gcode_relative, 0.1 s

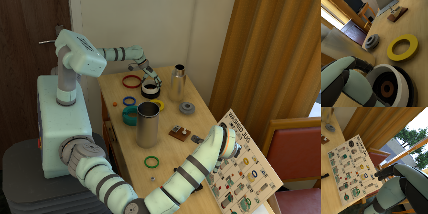R 489 -385 438, 0 0 -100, 88 48 0, 81, tips 13 -10 103, 18 89 104, 3 90 105. L 534 493 58, 2 -2 -100, -77 64 -2, 81, tips 13 15 101, 18 -87 105, 3 -86 106. Base. Camera 15 -978 1290, 28 69 -67, 95 -31 7

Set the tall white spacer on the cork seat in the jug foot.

T2 G91 G1 X0.4 Y-1.0 Z-1.4 A-0.1 B0.4 C0.0 S74.4
